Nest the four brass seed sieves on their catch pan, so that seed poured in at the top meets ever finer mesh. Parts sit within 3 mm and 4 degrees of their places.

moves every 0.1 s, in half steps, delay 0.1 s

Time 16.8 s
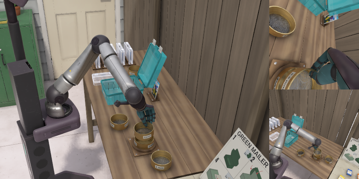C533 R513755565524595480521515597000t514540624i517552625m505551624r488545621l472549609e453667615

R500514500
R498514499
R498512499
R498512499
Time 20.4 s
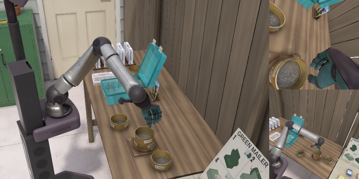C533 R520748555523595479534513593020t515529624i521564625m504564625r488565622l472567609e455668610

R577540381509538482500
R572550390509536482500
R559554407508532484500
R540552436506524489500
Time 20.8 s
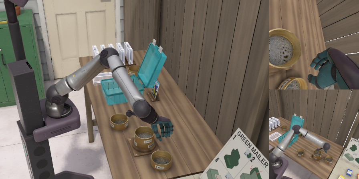C533 R531753538527594478551505586020t515529624i521564625m504564625r488565622l472567609e465676597

R522546461503516492500
R510530484
hold
hold
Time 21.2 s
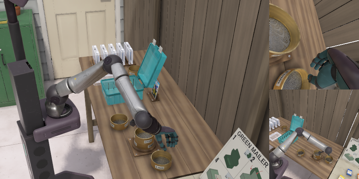C533 R537762530528593478561500579020t515529624i521564625m504564625r488565622l472567609e470682590

hold
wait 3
R497496503
hold
hold
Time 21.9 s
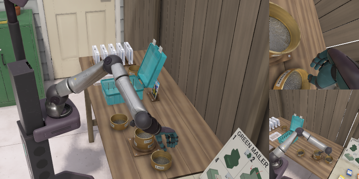C533 R537762530529593478561500579020t515529624i521564625m504564625r488565622l472567609e470683590

hold
R498500499
R498512499
R498526499
R498542499
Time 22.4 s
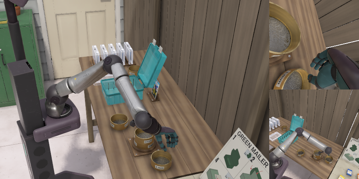C533 R537763530529593478561500579020t515529624i521564625m504564625r488565622l472567609e470683590

R498552499501500498500t500504500i500495500m500496500r500494500l500495500
R498550499
R498542499t500504500i500495500m500496500r500494500l500494500
R496526499t500504500i500495500m500496500r500494499l500494500
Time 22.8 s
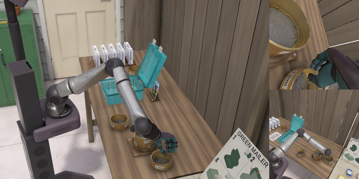C533 R538771530529593478561500579013t515533624i521560625m504561625r488560622l472562609e472686589

Ri500495500m500496500r500494500l500494500
R497502501t500503500i500495500m500496500r500494500l500494500
Rt500504500i500494500m500496500r500496500l501495500
Rt500504500i500497500m500496500
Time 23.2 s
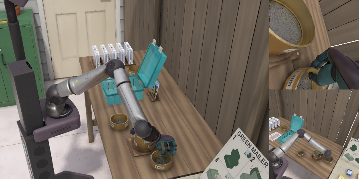C533 R538773530530593478561500579004t515536624i521555626m504556625r488553622l472555609e473688588

Rt500504500i500500499m500496500
Rt500501500i500497499m500501500r500496500l500497500
Rt501508497i499492498m500499499l500497500
Rt502516493i499488496m500497498
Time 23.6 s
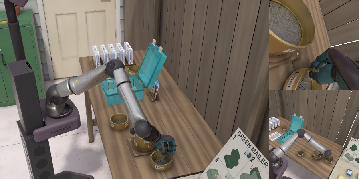C533 R538773530530593478561500579000t515539625i521553626m504554625r488550622l473552610e473688588

Rt502521490i498486494m500495497
R498488499t502521491m500496498
R498470499i499486494r501496498l500499500
R495442502497496501500t503520492
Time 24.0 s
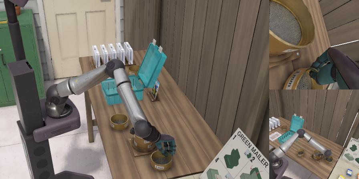C533 R538773530529593478561500579000t514540623i519552626m504552624r488548622l473550609e473688588

R492414510497490503500i500485494e481468517
R481390523494482506500r500499499e473456527
R471378540493474508500
R454382562492470510500
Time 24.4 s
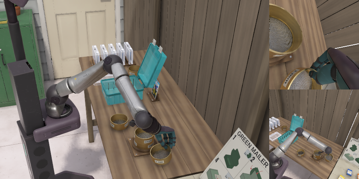C533 R536759531529593478556502583000t515540624i518553626m504552624r488545620l473549609e470683591

R437396581491468512500
R424424598491466514500
R417456612491464514500
R418484615491466512500
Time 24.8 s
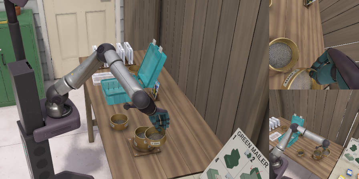C533 R527743545528594478539510591000t515540624i517553626m504552624r488546620l473549609e461672600

R423502608493470512500
R436512588494476511500t502520491i502483493
R455522560
R473524535499492504500
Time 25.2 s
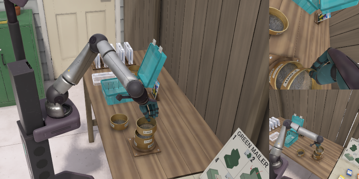C533 R515743561526594479523515596000t514540624i518552626m504552624r488546620l473549609e451665612

R486518514499496502500
hold
Rm500498500
hold
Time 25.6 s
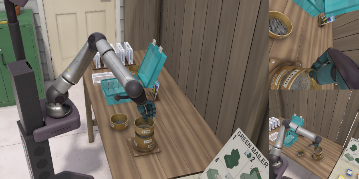C533 R513746564525594479521516596000t514540624i518552626m504552624r488546620l473549609e449664615

hold
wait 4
R500502500
R500506500499500502500
R502510501499500504500
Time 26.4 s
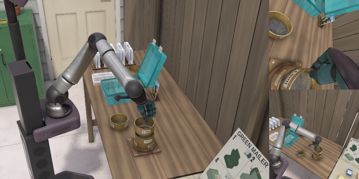C533 R513746564525594479521516596000t514540624i518552626m504552624r488546620l473549609e449664615

R502512501
R500512500
R498514499
R496514499
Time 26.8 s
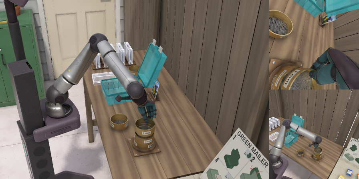C533 R513749564523595478520517596000t514540624i518552626m504552624r488546620l473549609e451665615

R498514499
R498512499
R497512501
R496514501t501520492
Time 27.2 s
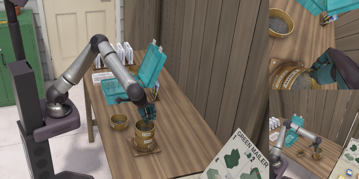C533 R513751564523595478521517596000t514540624i518552626m504552624r488546620l473549609e452666615

R496514501
R498514499
R498508499
R498504499
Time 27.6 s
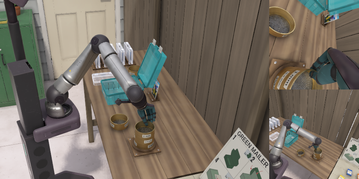C533 R513754565523595478520517596000t513540624i518552626m504552624r488546620l473549609e452667615

R498498499
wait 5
R496498501
R493500502t502516494i502487495m500499499
Rt501505499i501496499
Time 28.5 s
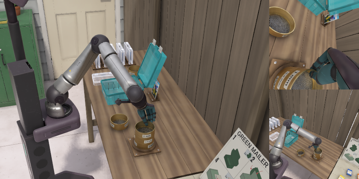C533 R513753565523595478520517596000t513540624i518552626m504552625r488546620l473549609e452667615

Rt500499500i499501500m500501500r500501500l500501500
Rt500497500i498503500m500503500r500503500l500504500
Rt500496499i498507500m500505500r500505500l500505500
Rt501493499i500514500m500508500r500513501l500511500
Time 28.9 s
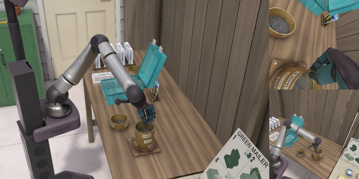C533 R512753565523595478521517596001t513537624i517553626m504553624r488547620l473550609e452666615

Rt501495500i502508499m500506501r500512501
Rt501498501i503503500r500509501
R498494499t501497501i503501500m500504501r500507500l500507500
R498478499l500506500
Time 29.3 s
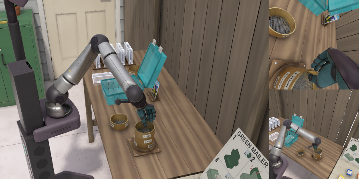C533 R512754565523595478520517596015t514532624i519563625m504560625r488560621l473561609e452667615

R498456499
R495432502502498501500
R488420510503496499500
R470432530505494498500
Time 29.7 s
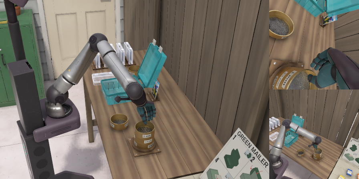C533 R512748565523595478520517596020t515529625i521564626m503564626r488565621l473567609e450664615

R449456552506492496500
R425488577508490496500
R410512595510488495500
R401532604512486496500
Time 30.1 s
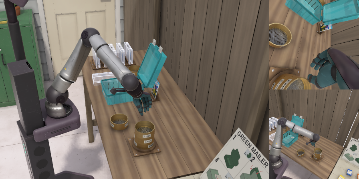C533 R506740572526595482517514598020t515529625i521564626m503564626r488565621l473567609e439658618

R399544608512486496500e399462515
R400556606512486496500e408468507
R403564603512486496500e421476501
R412568591512486496500e444484497
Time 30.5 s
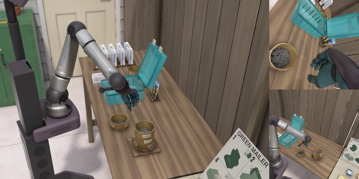C533 R490746590530595490509507599020t515529625i521564626m503564626r488565621l473567609e422651620

R424570575510488495500
R447564551508490496500
R468554531
R485534512
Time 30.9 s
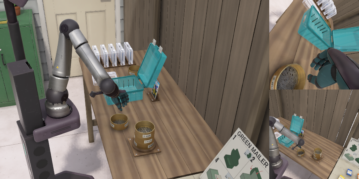C533 R479756603533594497503502600020t515529625i521564626m503564626r488565621l473567609e415649620

R494518504
hold
hold
hold
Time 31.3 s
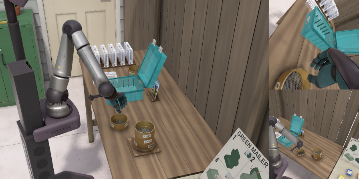C533 R476762606533594499501500600020t515529625i521564626m503564626r488565621l473567609e418650621

R499512497
R499526497
R499544497
R500554500t500506500i500494500m501494500r500496500l500495500
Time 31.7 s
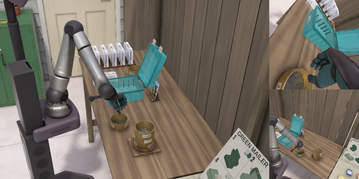C533 R476763606533594499501500600020t515529625i521564626m503564626r488565621l473567609e420651622

R498552499502500501500
R498544499t500506500i500494500m500494500r500496500l500495500
R498526499t500505500i500493500m500494500r500496500l500494500
R499512497501500498500t500505500i500494500m500494500r500496500l500494500
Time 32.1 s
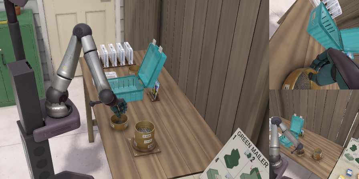C533 R476772606533594500501500600009t515535625i521559626m504558626r488561621l472562609e429656625

Rt500505499i500493499m500494499r500496500l500494500
R499500497t500505499r500496500l500495500
Rt500505498i500496499m500498499r500490500l500493500
Rt501514495i500492497m500497498
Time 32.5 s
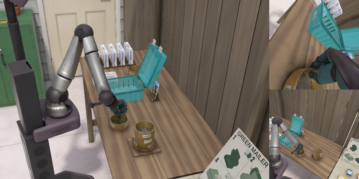C533 R476773606533594500501500600000t515538625i521553626m504552626r488556621l472555610e431657625

Rt502522491i499488495m500495497r500493500
Rt503522491m501494497
Rt503522491i499487495
Rm501494497r501496498
R498488499
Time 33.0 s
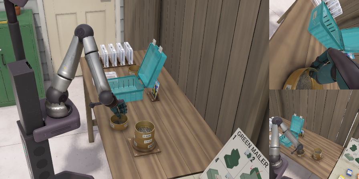C533 R476773606533594500501500600000t515541624i521552626m504552625r487548622l472549610e431657625

R498470499t502521491i498487494m500493497
R505444493499502502500
R514416486497504503500m500494497r500499499e417458476
R531396468494508504500e418460475
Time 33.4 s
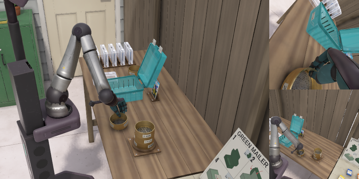C533 R476770606533594500502500600000t516540624i522553626m504551625r488545621l472549610e427654624

R548388449492510505500e439472480
R563386431489512507500
R571388421489514507500
R577394417489514507500
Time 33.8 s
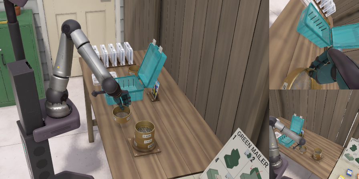C533 R483752599530595495506503600000t516540624i522553626m504551625r488546620l472549610e417649620

R579404410489514507500
R587426402489514507500
R592450393488514509500
R592476393489514507500
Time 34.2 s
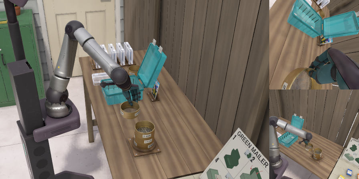C533 R496736585526596487514510599000t516540624i522553626m504551625r488546620l472549610e423651620

R585496399492512505500
R568512418494508504500
R546524444
R524526468
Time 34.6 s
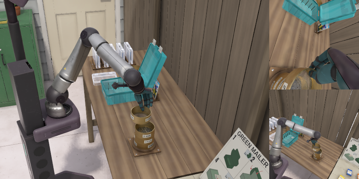C533 R509734570521596481520515597000t516540624i522553626m504551625r488546620l472549610e442659615

R509518488i498486494m500496498
R501508496
hold
R496500499498500499500
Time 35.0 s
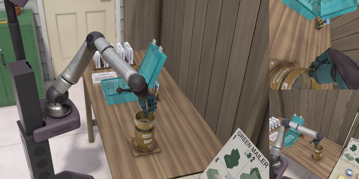C533 R513738564520596480520516597000t516540624i522553626m504551625r488546620l472549610e447662613

hold
hold
R497502501499500496500
R499508502500500489500
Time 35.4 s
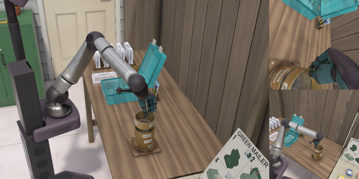C533 R513738564520596479521517596000t516540624i522553626m504551625r488546620l472549610e447662613

R499512502500500489500
R497512501499500491500
R497512501499500496500
R497514501
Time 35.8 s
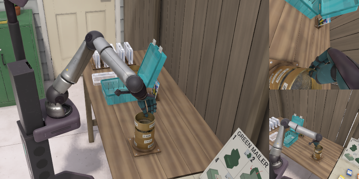C533 R513740564525595479521516596000t516540624i522553626m504551625r488546620l472549610e446661614

R498514499t500521491i498485494r500498499
R498514499
R498512499
R496512501
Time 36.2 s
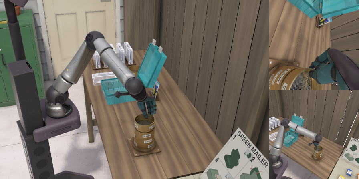C533 R513742564526594479522516596000t516540624i522552626m504551625r488545620l472549610e447662614

R496514499
R496512499
R498508499
hold
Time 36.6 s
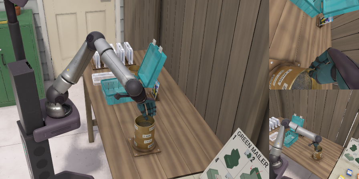C533 R513744564526594479522515596000t515540624i522552626m504551625r488545620l472549610e447662614

R498498499
hold
hold
hold
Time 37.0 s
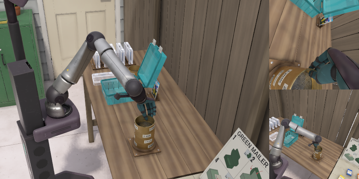C533 R513744564526594479522515596000t515540624i522552626m504551625r488545620l472549610e447662614

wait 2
Rt500513495i498491496m501498499
Rt500502500i500498500m500499500r500499500
Rt500498500i500502500m500502500r500502500l500502500
Rt500497500i501504500m499504500r499505500l500504500
